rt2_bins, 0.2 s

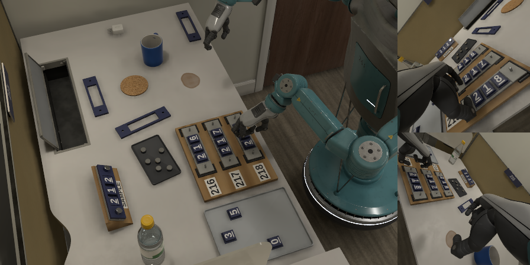R 597 -259 192, 0 0 -100, 87 50 0, 35, tips 15 12 111, 15 82 112, 6 44 74. L 597 45 78, 0 0 -100, -100 -1 0, 22, tips 16 -21 107, 16 -73 108, 7 -44 74. Base. Camera 1040 835 1228, -20 -58 -79, -94 33 0

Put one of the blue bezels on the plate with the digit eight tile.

0 128 123 126 128 128 126 161 128 128 128 128 128 128 128 128 128 128 132 130 128 128 124 196 128 128 128 128 128 128 128 128 128 128 128 128
